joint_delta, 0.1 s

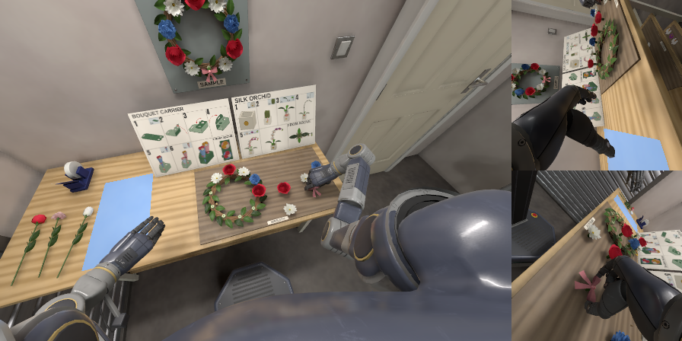R joints 45 25 -4 70 37 -111 -127, 400 -368 35, 17 0 -99, -1 100 0, 32, tips 15 14 124, 15 79 125, 6 44 70, -10 40 62, -21 39 56. L joints 13 -30 33 124 70 -72 -123, 324 290 135, 64 24 -73, -44 89 -9, 96, tips 15 12 123, 21 -106 124, 4 -106 125, -13 -107 122, -28 -104 102. Torso joints 708. Base. Head -15 55. Camera 101 -20 708, 55 -15 -82, -26 -97 0

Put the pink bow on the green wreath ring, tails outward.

R500500500500500500500484t500506499i501494499m500500497r500500497l500500498 B500500500
